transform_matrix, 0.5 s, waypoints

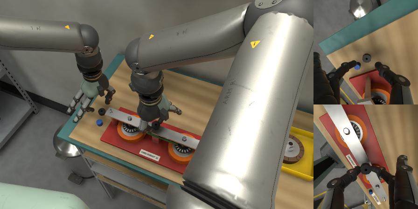R 496 -135 134, 6 -4 -100, 80 -60 7, 21, tips 0 -20 145, 23 84 143, 0 19 146, -23 82 144. L 588 87 67, -6 6 -100, 70 -71 -8, 44, tips 0 32 145, 23 -103 129, 0 -30 146, -23 -101 131. Base. Camera 80 -229 838, 57 12 -82, 16 -99 -4
right matrix: 0.597 0.800 0.062 0.496 0.802 -0.596 -0.037 -0.135 0.007 0.072 -0.997 0.134; gripper: 0.021; thumb: 0.000 -0.020 0.145; index: 0.023 0.084 0.143; middle: 0.000 0.019 0.146; ring: -0.023 0.082 0.144
left matrix: 0.716 0.695 -0.061 0.588 0.698 -0.714 0.056 0.087 -0.004 -0.083 -0.997 0.067; gripper: 0.044; thumb: 0.000 0.032 0.145; index: 0.023 -0.103 0.129; middle: 0.000 -0.030 0.146; ring: -0.023 -0.101 0.131
base: 0.000 0.000 0.000

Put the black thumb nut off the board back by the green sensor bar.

right matrix: 0.597 0.800 0.062 0.496 0.802 -0.596 -0.037 -0.135 0.007 0.072 -0.997 0.127; gripper: 0.007; thumb: 0.000 -0.012 0.142; index: 0.023 0.089 0.140; middle: 0.000 0.007 0.142
left matrix: 0.717 0.694 -0.063 0.589 0.697 -0.715 0.051 0.087 -0.009 -0.081 -0.997 0.068; thumb: 0.000 0.031 0.145; ring: -0.023 -0.104 0.128
